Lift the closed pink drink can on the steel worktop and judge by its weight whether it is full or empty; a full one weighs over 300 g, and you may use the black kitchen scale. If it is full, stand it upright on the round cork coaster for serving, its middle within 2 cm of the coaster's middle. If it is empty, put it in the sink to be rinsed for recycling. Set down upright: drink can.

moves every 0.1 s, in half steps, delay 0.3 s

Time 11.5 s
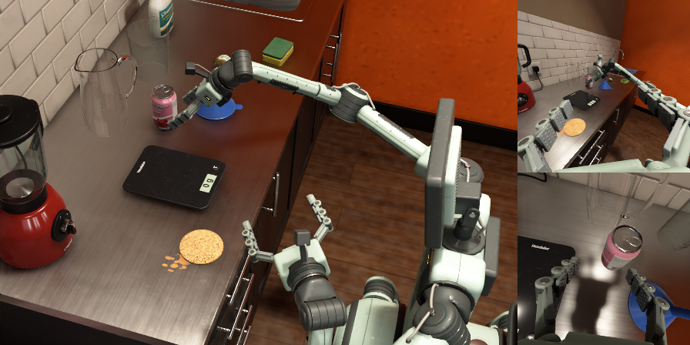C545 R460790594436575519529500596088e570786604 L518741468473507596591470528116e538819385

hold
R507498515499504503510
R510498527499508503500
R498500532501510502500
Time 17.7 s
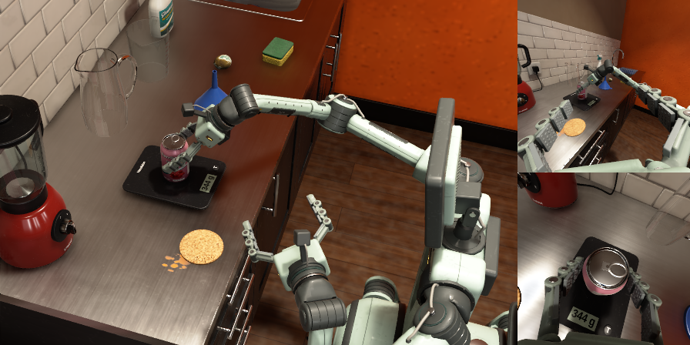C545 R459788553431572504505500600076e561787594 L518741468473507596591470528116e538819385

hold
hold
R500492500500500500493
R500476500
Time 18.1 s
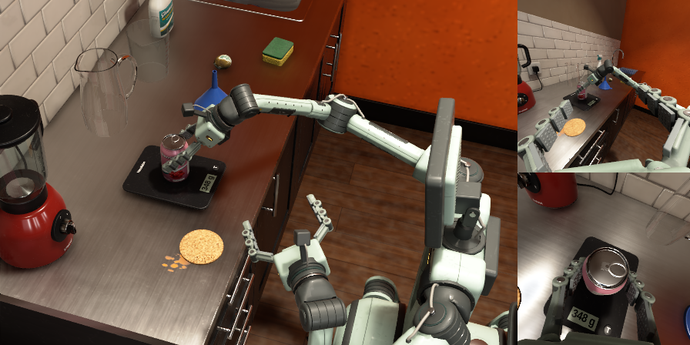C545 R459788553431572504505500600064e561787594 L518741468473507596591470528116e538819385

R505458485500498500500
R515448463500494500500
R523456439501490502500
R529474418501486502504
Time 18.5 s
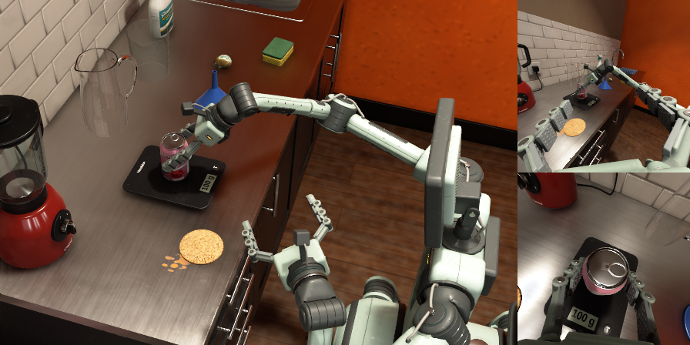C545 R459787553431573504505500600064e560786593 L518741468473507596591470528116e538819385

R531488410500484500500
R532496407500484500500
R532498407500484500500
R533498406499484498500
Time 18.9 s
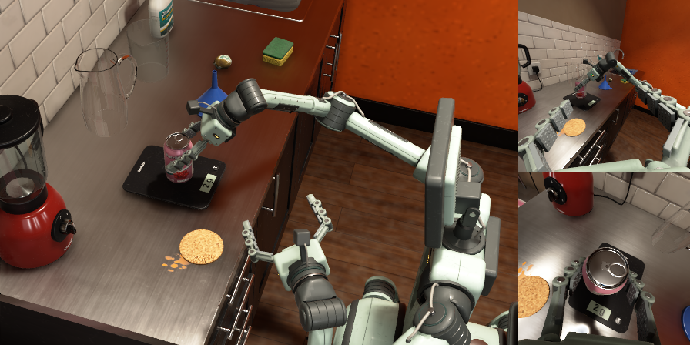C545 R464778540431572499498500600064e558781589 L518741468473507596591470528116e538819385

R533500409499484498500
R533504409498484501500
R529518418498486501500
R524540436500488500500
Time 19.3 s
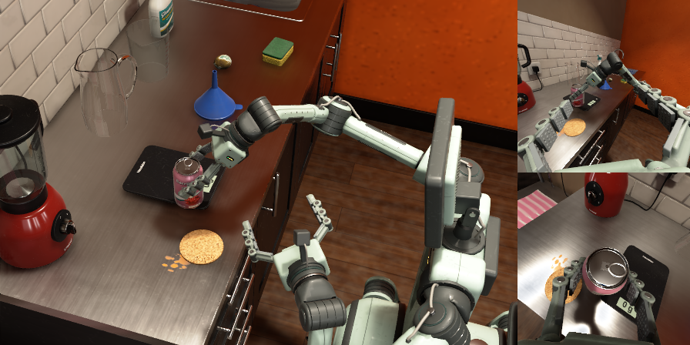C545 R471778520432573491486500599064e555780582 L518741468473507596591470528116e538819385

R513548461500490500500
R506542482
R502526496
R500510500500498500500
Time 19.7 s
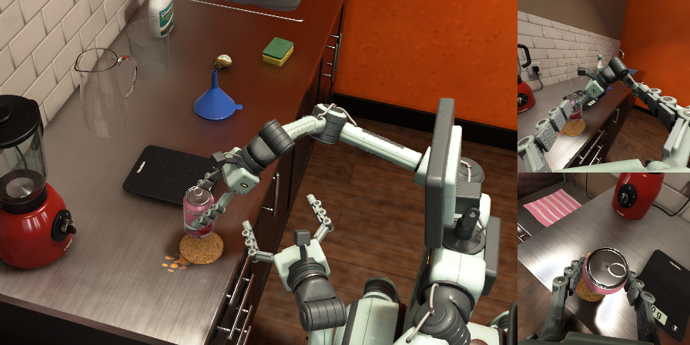C545 R477783502433572483476500597064e552782577 L518741468473507596591470528116e538819385

hold
hold
hold
R503500501
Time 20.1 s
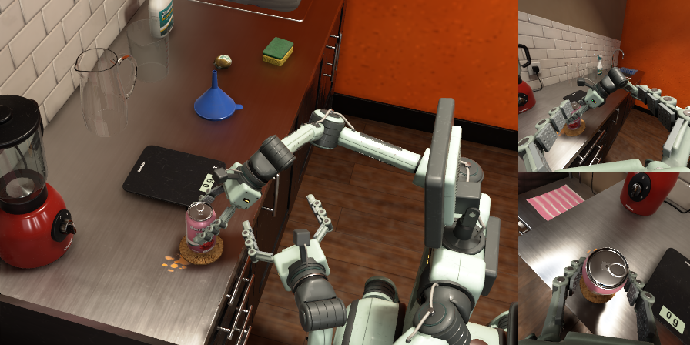C545 R478789499434572481473500596064e552786578 L518741468473507596591470528116e538819385

R503504501
R500508500
R500508500
R500506500500500500512
hold
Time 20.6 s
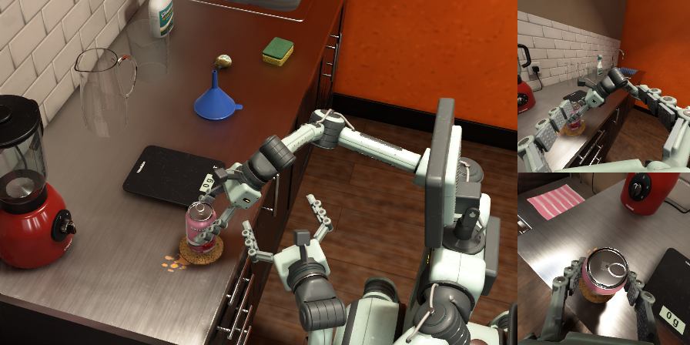C545 R478790500434572481473500596064e552787578 L518741468473507596591470528116e538819385

hold
hold
hold
R500502500
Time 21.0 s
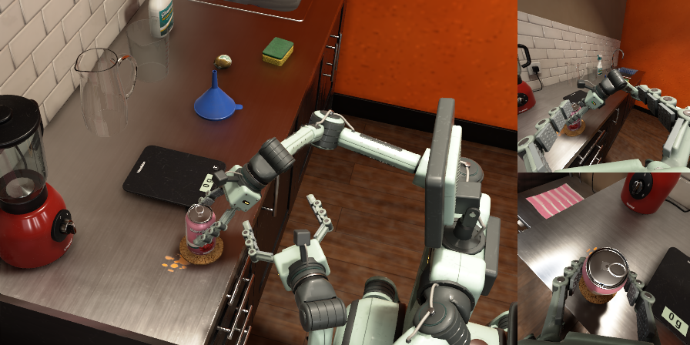C545 R478791500433572481473500596064e552787578 L518741468473507596591470528116e538819385

hold
hold
hold
R517482504500500500539
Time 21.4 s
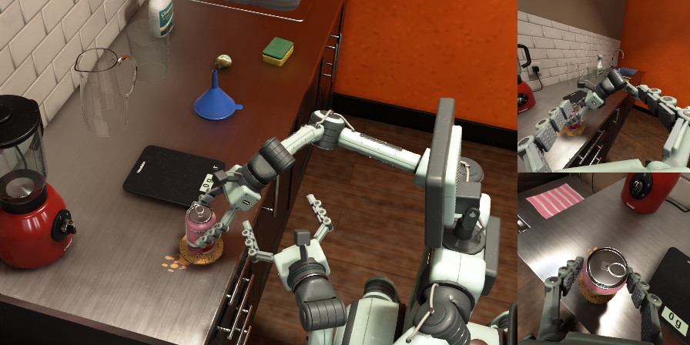C545 R478791500433572481473500596076e552787578 L518741468473507596591470528116e538819385

R534462509
R549440514e507472507
R557428516
R557420516
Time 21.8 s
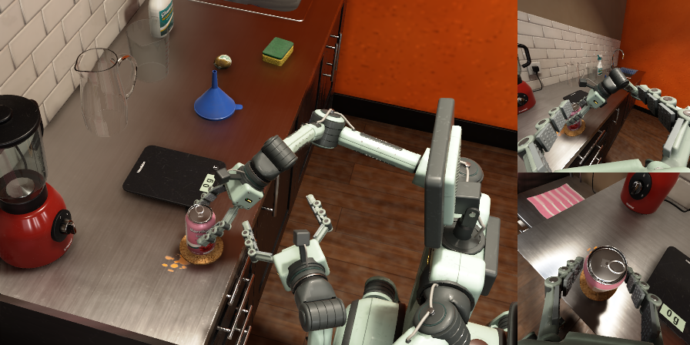C545 R480789500433572481473500596077e552787579 L518741468473507596591470528116e538819385

R551420513
R537436510
R525456506
R511478503
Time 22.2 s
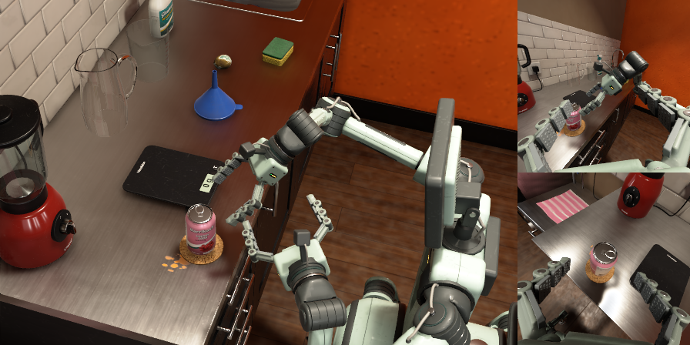C545 R492772504433572481473500596115e555779581 L518741468473507596591470528116e538819385

R503492501
R500500500
hold
hold
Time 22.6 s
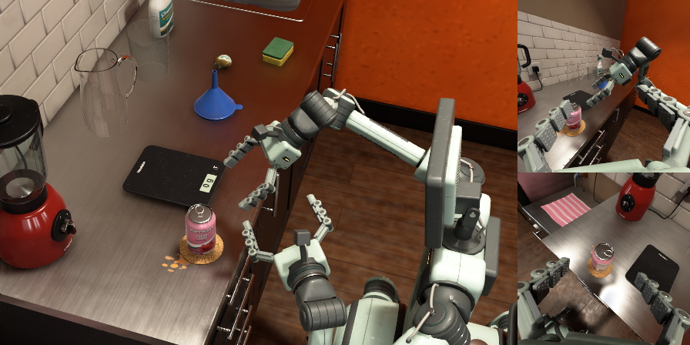C545 R497764505433572481473500596115e556772581 L518741468473507596591470528116e538819385

hold
hold
hold
hold
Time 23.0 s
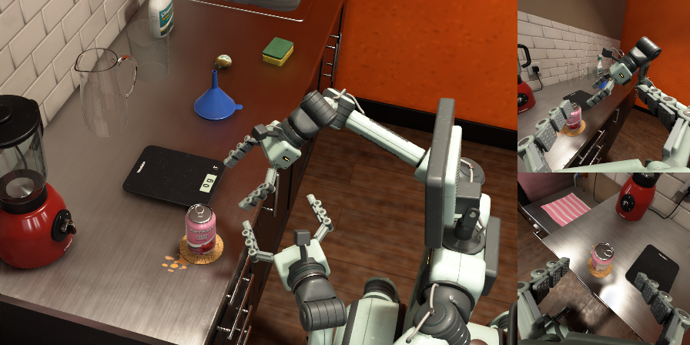C545 R497764505434572481473500596115e556772581 L518741468473507596591470528116e538819385

hold
hold
hold
hold
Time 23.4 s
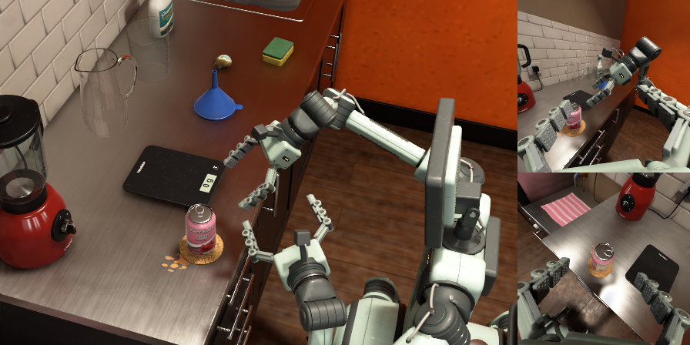C545 R497764505433572481473500596115e556772581 L518741468473507596591470528116e538819385

done
